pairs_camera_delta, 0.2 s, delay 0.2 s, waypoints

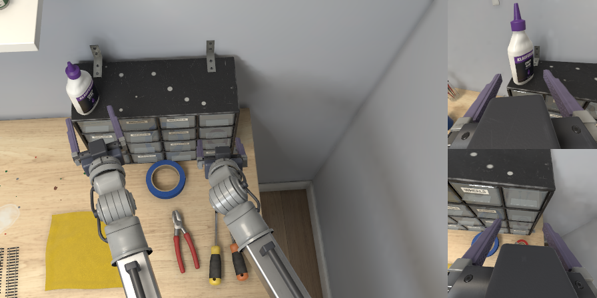R -12 -13 1111, -9 -44 90, 100 -6 7, 80. L -292 -68 1010, -37 -75 55, 93 -32 18, 80. Camera 2162, 4 -39 -92

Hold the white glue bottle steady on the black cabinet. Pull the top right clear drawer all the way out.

R: position x=+0 y=-7 z=+1 rotation rx=-0.4 ry=+0.0 rz=-0.1 | L: position x=-5 y=-12 z=+3
